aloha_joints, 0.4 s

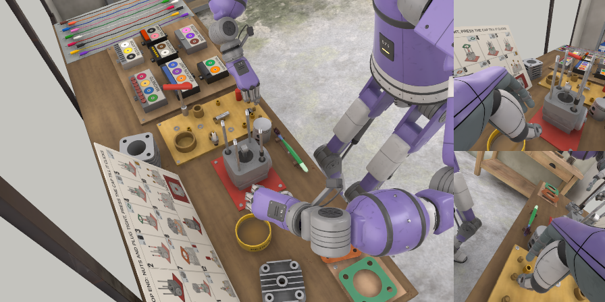R joints 107 70 -124 113 119 -35 -72, 331 -203 56, -6 4 -100, 3 100 4, 13, tips 15 27 124, 16 66 125, 6 43 74, -10 40 66. L joints 47 41 -16 90 95 -75 -16, 479 170 153, -29 -55 -78, -78 61 -14, 28, tips 15 -25 125, 21 -69 125, 4 -68 125, -13 -69 122. Torso joints 465. Base. Camera 678 537 891, -18 -57 -80, -89 43 -11
[0.813, 0.708, -0.276, 1.566, 1.653, -1.309, -0.276, 0.30, 0.015, -0.025, 0.125, 0.021, -0.069, 0.125, 0.004, -0.068, 0.125, -0.013, -0.069, 0.122, 1.867, 1.216, -2.156, 1.977, 2.077, -0.619, -1.263, 0.14, 0.015, 0.027, 0.124, 0.016, 0.066, 0.125, 0.006, 0.043, 0.074, -0.010, 0.040, 0.066, 0.465, 0.000, 0.000, 0.000]

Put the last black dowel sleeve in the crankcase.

[0.813, 0.708, -0.275, 1.567, 1.653, -1.309, -0.276, 0.30, 0.015, -0.025, 0.125, 0.021, -0.068, 0.125, 0.004, -0.068, 0.125, -0.013, -0.069, 0.122, 1.842, 1.192, -2.143, 1.934, 2.128, -0.642, -1.263, 0.13, 0.015, 0.027, 0.125, 0.015, 0.066, 0.125, 0.006, 0.043, 0.074, -0.010, 0.040, 0.066, 0.465, 0.000, 0.000, 0.000]
